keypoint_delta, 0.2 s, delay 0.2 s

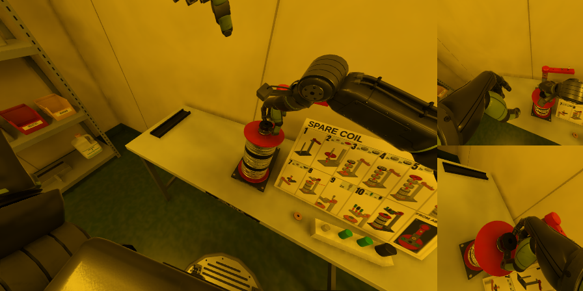R 163 305 384, 0 100 0, -16 0 99, 22, tips 17 21 107, 17 72 108, 6 45 63, -10 43 56, -22 42 50. L 4 19 272, 36 93 12, 13 8 -99, 29, tips 15 -16 125, 15 -77 125, 6 -43 74, -10 -41 66, -21 -39 60. Base. Head 17 45. Camera 569, 0 71 70, 100 0 0

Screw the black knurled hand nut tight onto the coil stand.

R499500499484500517519500484t500508498i501491497m500499500r500500500l500500500 L500500500500501496499500505t500500500i500500500m500500500r500500500l500500499 B500500500
